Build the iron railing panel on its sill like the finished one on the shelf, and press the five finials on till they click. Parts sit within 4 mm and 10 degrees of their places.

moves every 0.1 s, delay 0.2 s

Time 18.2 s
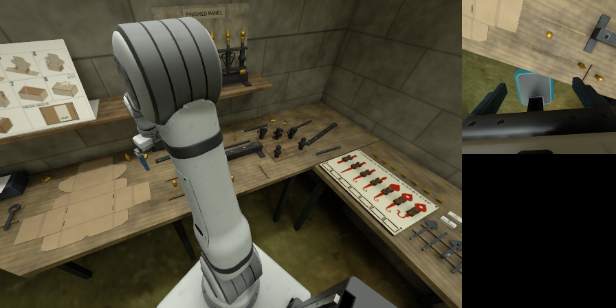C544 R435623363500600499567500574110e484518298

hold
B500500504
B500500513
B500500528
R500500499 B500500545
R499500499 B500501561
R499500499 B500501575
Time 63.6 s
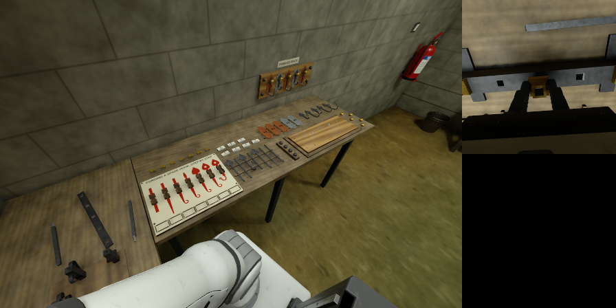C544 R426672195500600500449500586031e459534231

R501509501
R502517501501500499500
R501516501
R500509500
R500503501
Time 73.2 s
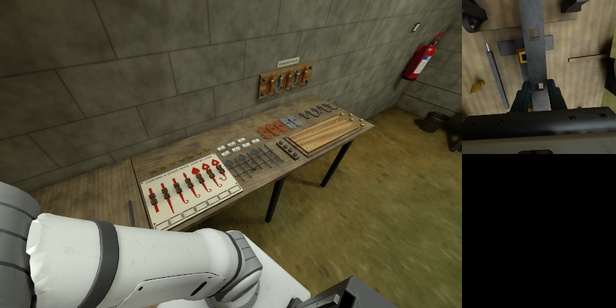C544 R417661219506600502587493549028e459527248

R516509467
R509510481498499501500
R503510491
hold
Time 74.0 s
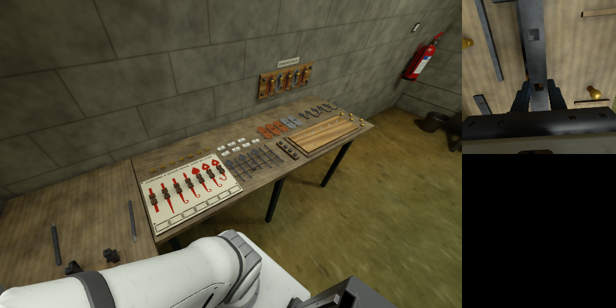C544 R427667199502600499586499551028e462530236

R500502497501500501500
R499505494
R498509492501500501500
R498510492
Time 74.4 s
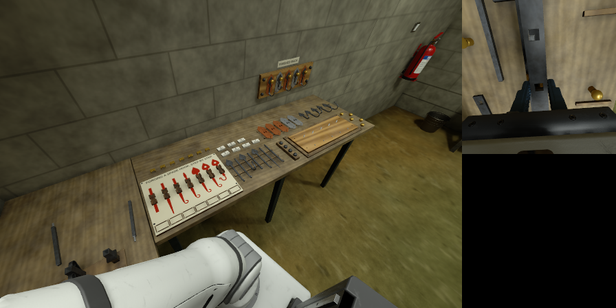C544 R427668198501600500586499551028e462530235

R499508495
R500505498
R500503501
R500501501
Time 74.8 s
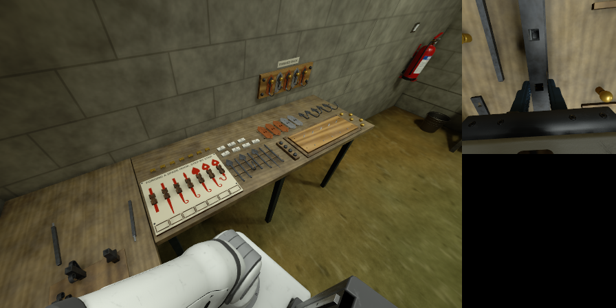C544 R427673195500600500586500552028e459534231

hold
hold
R500498500
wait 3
R500500500500500500512
hold
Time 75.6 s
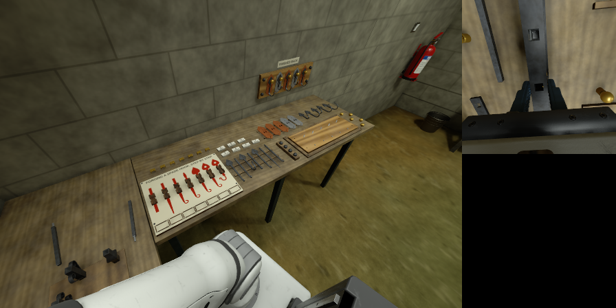C544 R426673195500600500586500552028e459534231

hold
hold
R500498500
R500494501
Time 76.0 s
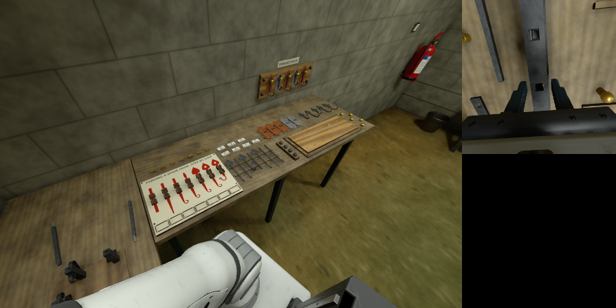C544 R426673195500600500586500552040e459534231

R500487501500500500496
R498479503
R493476509500501500500
R483480520500502499500
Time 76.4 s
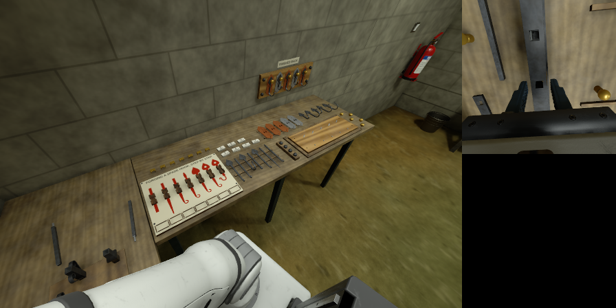C544 R426669195501600500586500552036e460533232

R474487531500503498500
R465492540500504498500
R460495546500504498500
R459498549500504498500
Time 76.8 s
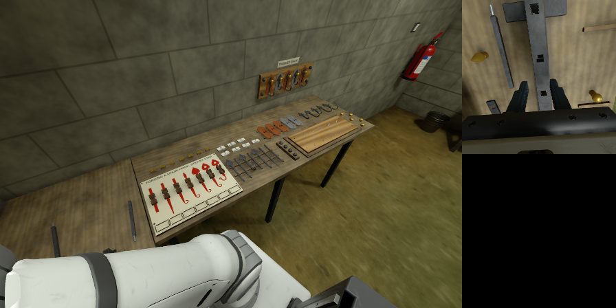C544 R418662205502600500587498549036e461529240

R459500550499503499500
R459500550499502500500
R459500549499502500500
R458501549499501499500
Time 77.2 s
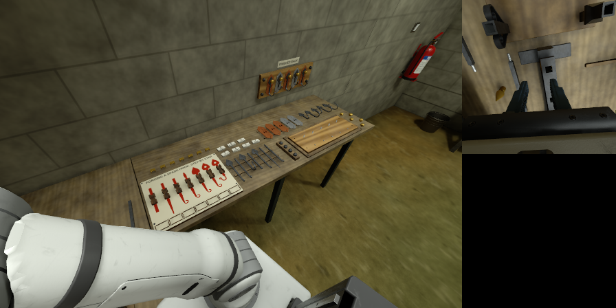C544 R400661226505600498590497544036e452530251

R458502549498500500500
R458503549498499500500
R458503548499498499500
R457505547499496499500
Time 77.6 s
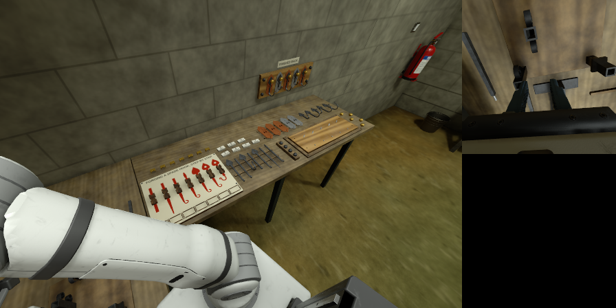C544 R384661244506600495590497543036e442534262

R458508547499494500500
R458511547499493500500
R458514546499493500500
R459516546499492500500
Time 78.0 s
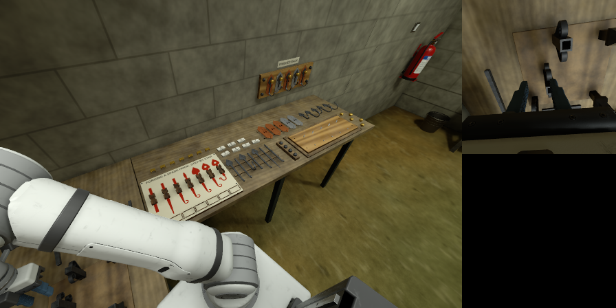C544 R363664267508599492587497549036e431542272

R460517547499492500500
R461519547499492501500
R464521543499493502500
R470521536500494502500
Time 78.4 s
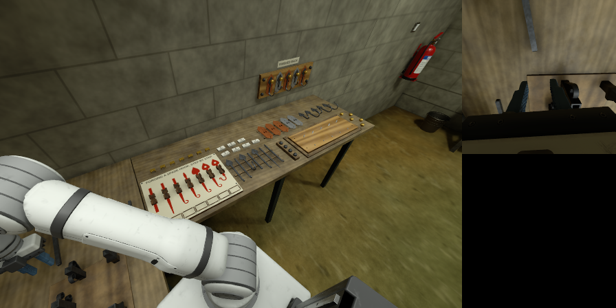C544 R345671287509599491580498559036e418558283

R477519527500496501500
R486515516
R493510508
R497504503
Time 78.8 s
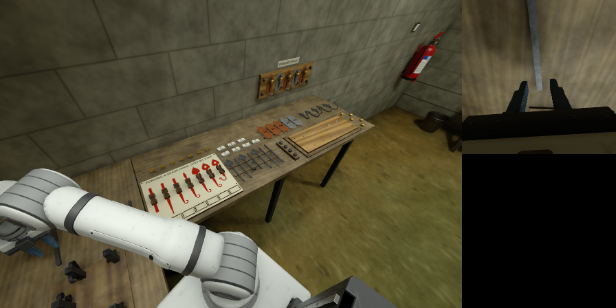C544 R334680301509599490576499565036e410575292

hold
hold
hold
hold
R497502503
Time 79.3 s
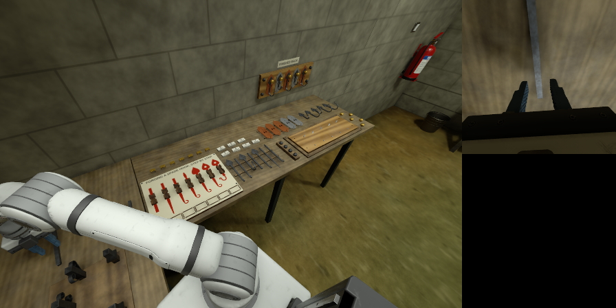C544 R332682303509599491576500565036e408580293

R493504507500500501500
R490506512
R488508514500501500500
R489510513
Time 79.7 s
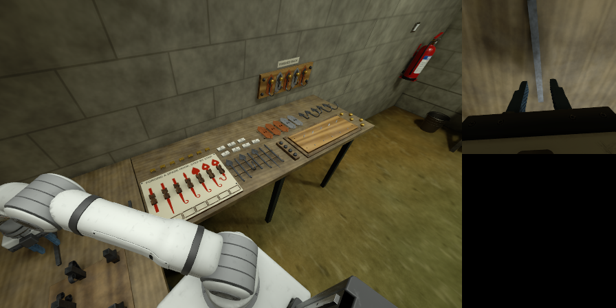C544 R331683304508599491576500565036e408582294

R492511510
R496511505
R499512501500500501483
R499510499
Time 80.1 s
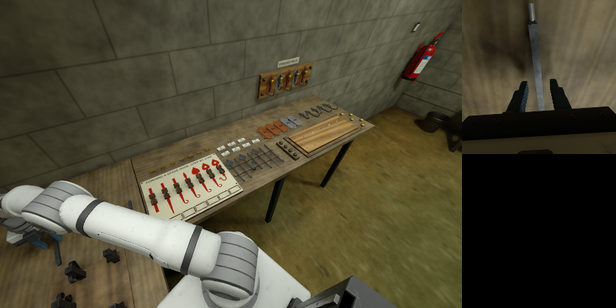C544 R326687310508599491576500565036e406591297

R500507499500500500500
hold
R500501500
R501500500500500500481
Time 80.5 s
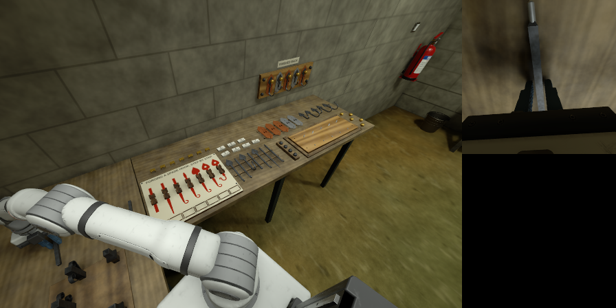C544 R326691310508599491576500565019e405595297

hold
R500499500
hold
hold
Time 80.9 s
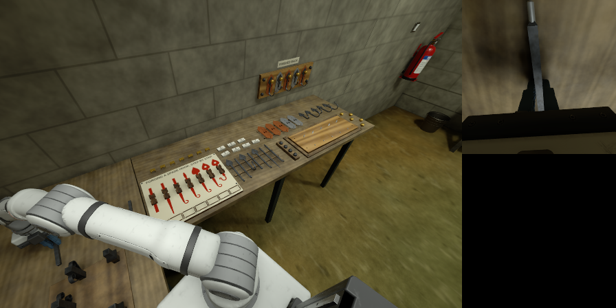C544 R326692310508599491576500565012e405595297

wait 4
R500498500
hold
hold
hold
R501493500
R501486500
R504476499501501499500
R510468499503503497500
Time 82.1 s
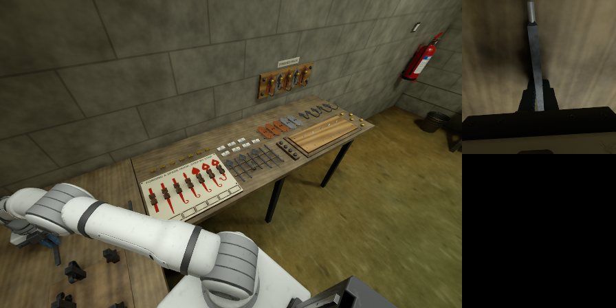C544 R326690310508599491576500565012e405594297

R522461498507507493500
R534457496510510490500
R544457495514512488500
R550458495517513487500
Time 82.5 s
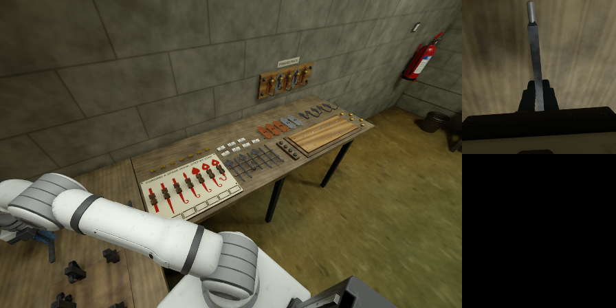C544 R333676309514599497580490559012e408583295

R554462494520512488500
R557466494523510489500
R560471493526509490500
R561476493527508492500
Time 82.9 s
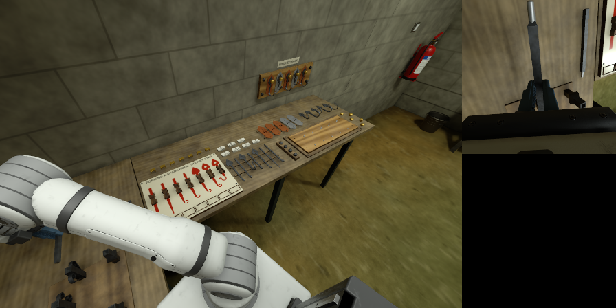C544 R354659307531593519585464538012e416562287

R561480492528505494500
R561481492529503495500
R561481491530502497500
R559482492529500499500
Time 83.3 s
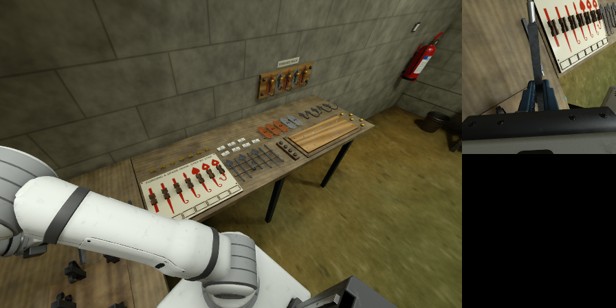C544 R380649304543575550583446511012e426547277

R551484493525499499500
R541487494520498500500
R528491496514498500500
R517494497509499500500
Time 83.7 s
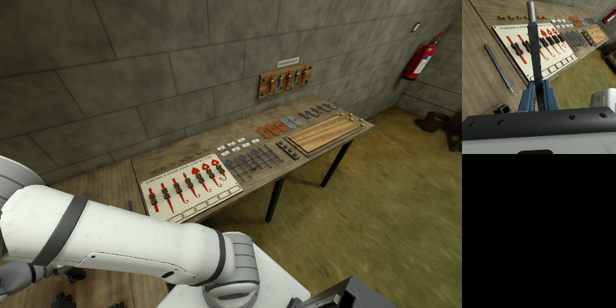C544 R401643302543553573583445491012e434539267

R508497499
hold
hold
R500500500501500500500
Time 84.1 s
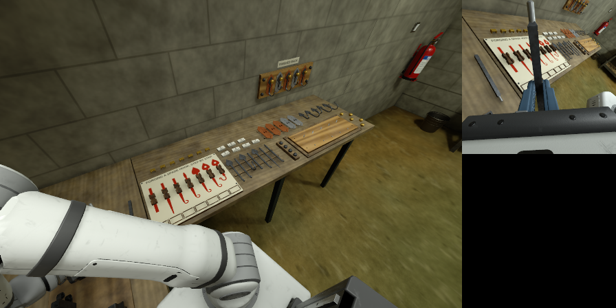C544 R410640301541542581583447485012e437538263

hold
hold
hold
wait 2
R501500499
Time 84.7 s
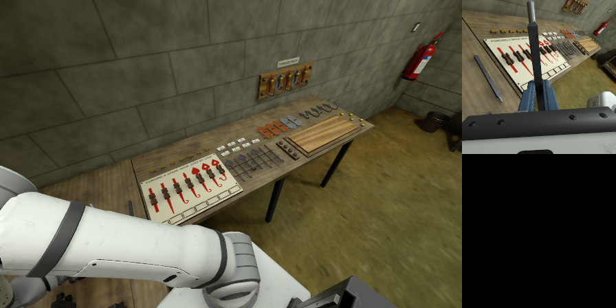C544 R410640301541541581583447485012e436538263

hold
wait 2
B499500503
B495500510
B490500522
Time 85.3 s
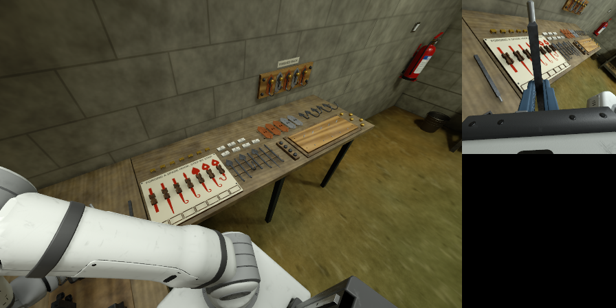C544 R410640301541541581583447485012e436538263

B485500537
R500499498 B480500551
B475500566
B472500579
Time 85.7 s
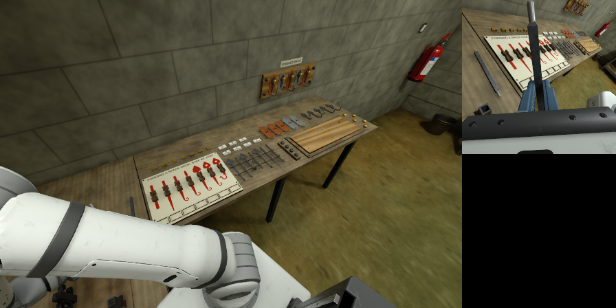C544 R410640301541541581583447485012e436538263

R501499498 B469500591
B466499604
B464499613
R502498499 B464500619
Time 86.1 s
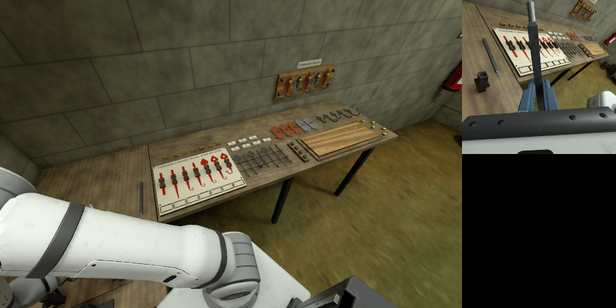C544 R409640301541541581583447485012e437538260

B464499627
B464497631
R502498500500499500500 B466498629
B468498624
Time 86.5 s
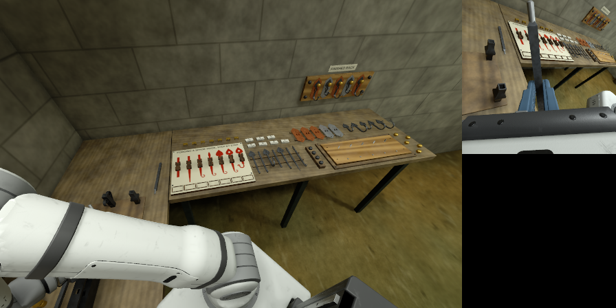C544 R410641300542541581583447484012e437538263

B468494613
R506497501 B473497601
B480499588
R494503500500501499500 B479494563
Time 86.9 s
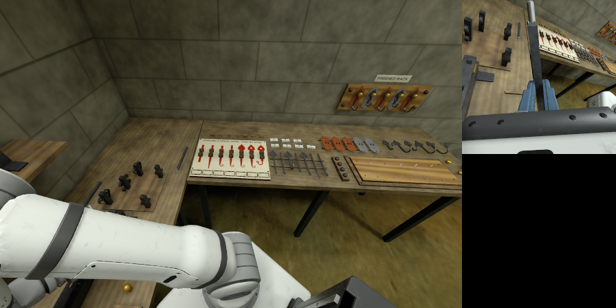C544 R410641300541541581583446485012e439538260

R506498504 B483493547
B489496534
R495503500
hold
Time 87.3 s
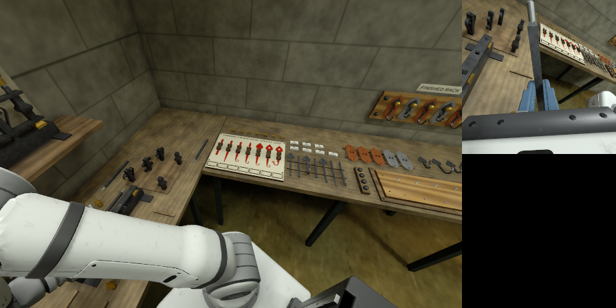C544 R409640300541541581583447485012e435538261

R503498503
hold
hold
R501499499
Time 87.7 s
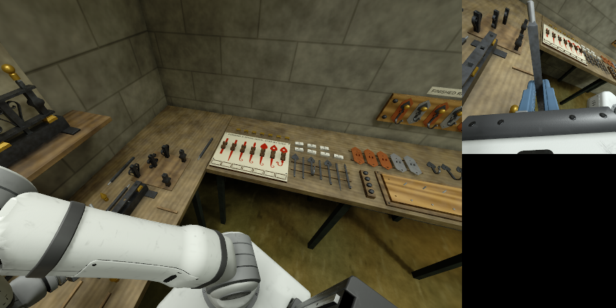C544 R410640301541542581583447485012e436538263

hold
hold
hold
R495499499502500501500 B500500500
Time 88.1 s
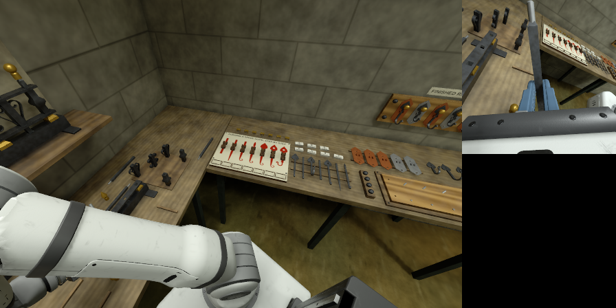C544 R410640301541542581583447485012e436538263

R488499499505500503500
R477498497509500506500
R466498497512500508500
R454498495516500512500
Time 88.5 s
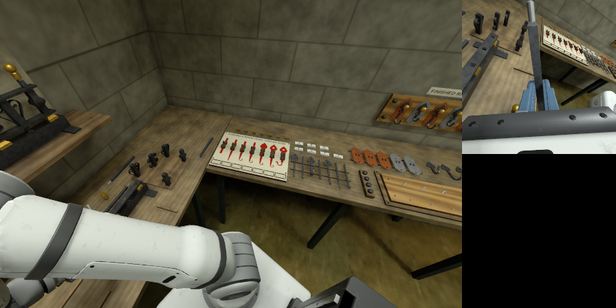C544 R407640300540540582584449483012e435539263

R446498494520500516500
R445499493520499518500
R449501494519498518500
R460503495515498515500
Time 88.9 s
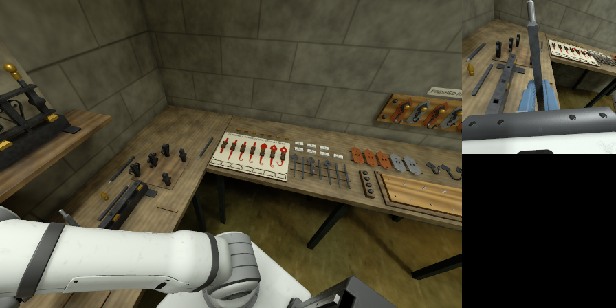C544 R389640298535527590591470473012e425551259

R472506496511498511500
R485508498506499507500
R494508500
R499505501
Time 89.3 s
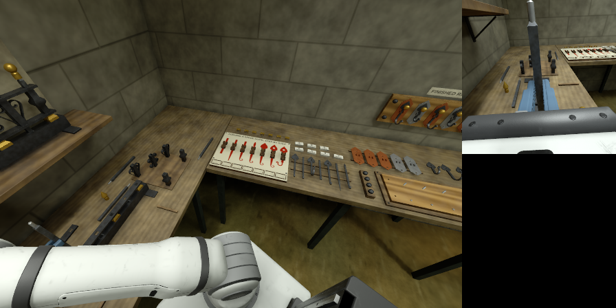C544 R371641296529513595596497471012e416565255

hold
hold
hold
R500503499501500500500
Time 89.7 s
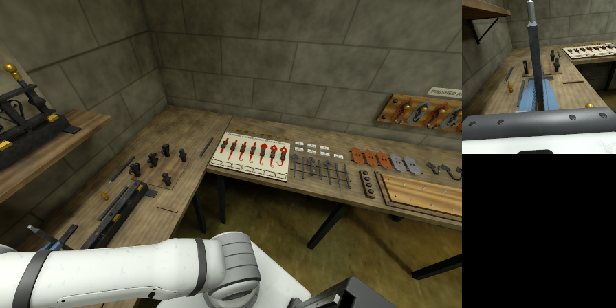C544 R370644296528512595596500472012e414567255

R500507499
R500509499
R500507500
R500506500
R500505500
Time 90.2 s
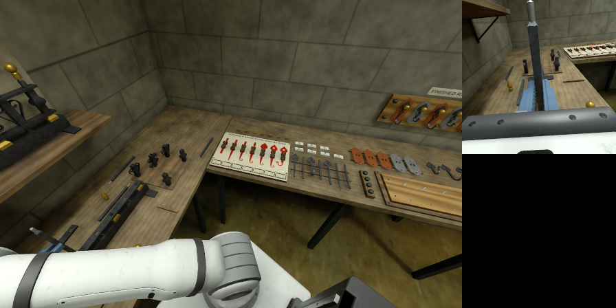C544 R370647295528512595596500472012e413570255

hold
hold
hold
R501507500
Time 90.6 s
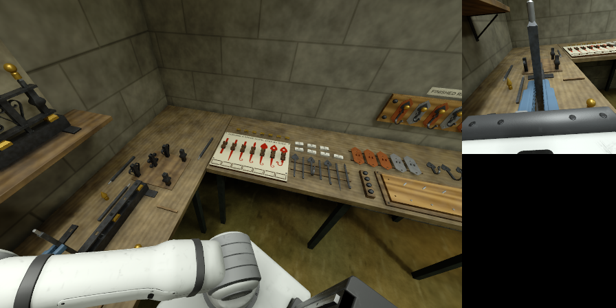C544 R370649296528511595596500472012e412571254

R500515500
R500517500
R500515499
R501514499
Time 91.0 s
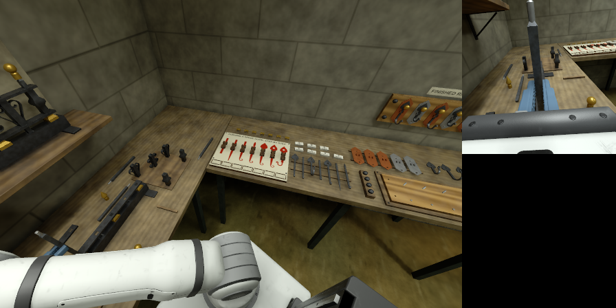C544 R370651296528512595596500472012e411574254

R500515500
R500516500
R500516500
R500514500
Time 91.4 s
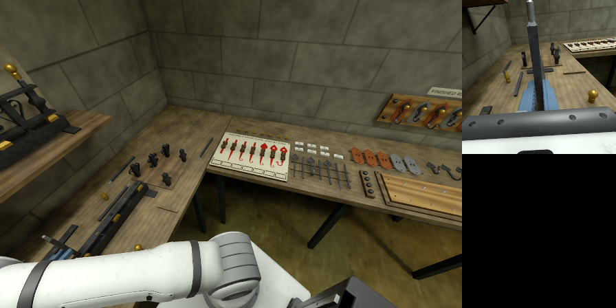C544 R370659296528511595596500471012e409579254

R500510500
R500505499
hold
hold
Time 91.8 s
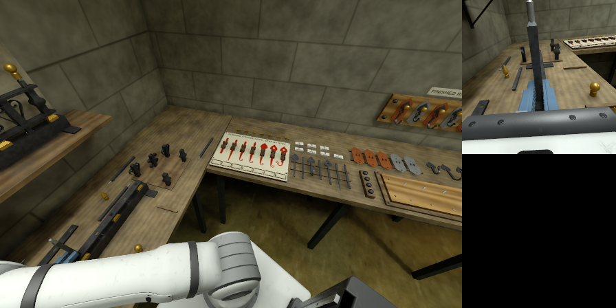C544 R370665296528512595596500472012e408583253

R500500500
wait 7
R500500500500500500514
hold
hold
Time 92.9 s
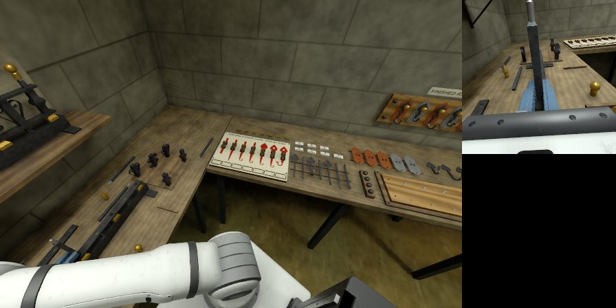C544 R370665296528511595596500472012e408583253

hold
R500500499
R498500494
R496500487
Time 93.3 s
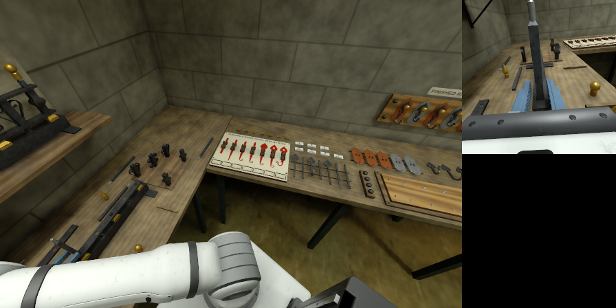C544 R370665296528511595596500472026e408584253

R494500480
R491498479
R484496488497499501500
R477495503494498502500
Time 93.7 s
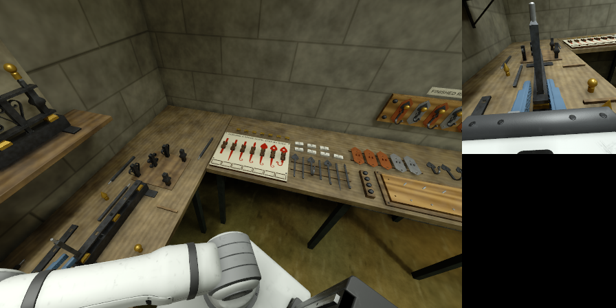C544 R368665290528511595596500472026e408585250

R473496523492498502500
R473497539490497501500
R480499552489497500500
R488501559489498499500
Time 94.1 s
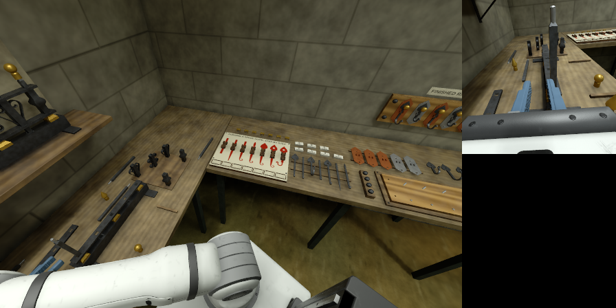C544 R359664291526519595596500473026e407586252

R494502562490498498500
R497502563490497498500
R501503562490496499500
R503503562490496499500
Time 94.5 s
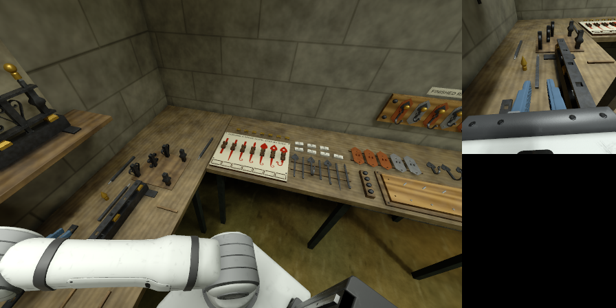C544 R353664315524534591597494477026e407580268

R505504562491496499500
R505505562491495500500
R506506561490495501500
R506508560490495501500
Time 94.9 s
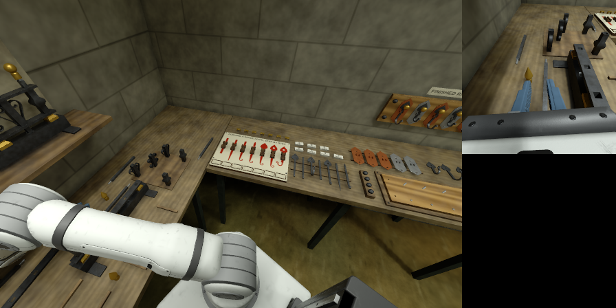C544 R353665339520545587598490482026e409574285

R507513560490494501500
R507517559490494502500
R508520558489496503500
R509521556488499505500
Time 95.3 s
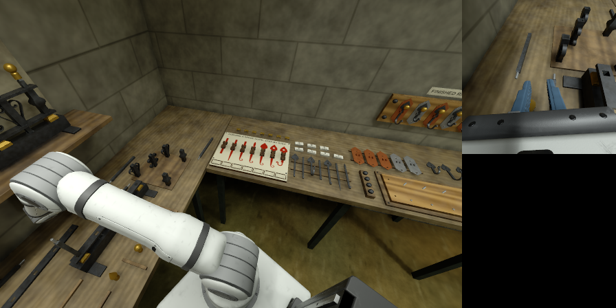C544 R356670369513559580599489492026e414572302

R513520554487505508500
R517517549488511509500
R519513537490515507500
R517510525492515505500
